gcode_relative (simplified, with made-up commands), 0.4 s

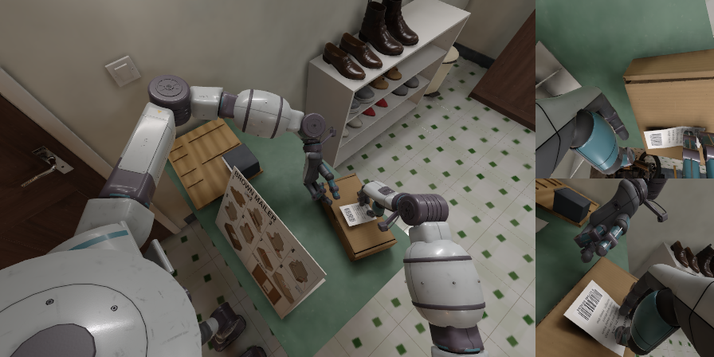R 753 12 896, 0 1 -100, 33 94 1, 20, tips 22 40 152, 29 80 154, 6 82 154. L 665 108 943, -12 -98 -18, 51 -21 83, 6, tips 21 -40 154, 23 -77 155, 9 -55 93. Base. Camera 306 -97 1735, 26 44 -86, 79 -61 -7

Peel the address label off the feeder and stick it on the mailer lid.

T1 G91 G1 X-16.0 Y5.9 Z16.0 A0.0 B0.0 C0.0 S26.4
T2 G91 G1 X25.2 Y35.4 Z15.4 A0.0 B0.0 C0.0 S9.2
T2 M100 (thumb) 0.0 2.9 0.0
T2 M100 (index) -0.4 -2.9 0.0
